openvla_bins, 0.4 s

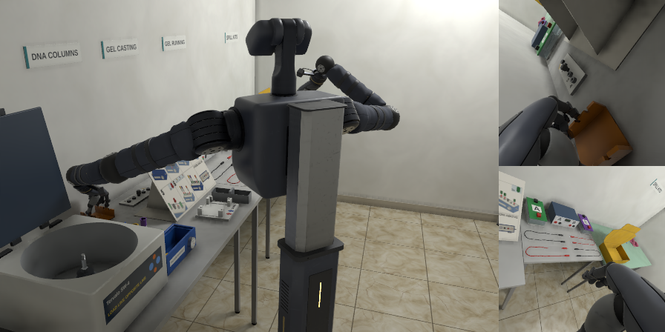R 231 -237 1758, 0 94 33, -46 -29 84, 96, tips 15 -12 123, 21 106 124, 4 106 125, -13 107 122, -28 104 102. L -601 180 1648, -24 87 42, -43 30 -85, 54, tips 15 0 124, 15 -93 126, 6 -44 74, -10 -40 66, -21 -39 60. Base. Camera 750, 0 -94 -33

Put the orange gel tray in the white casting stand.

128 128 128 128 128 128 255 128 128 128 128 128 128 128 128 128 128 128 128 128 128 128 128 132 129 128 128 128 97 128 119 129 129 137 128 128 128 125 129 128 126 128 128 126 128 128 128
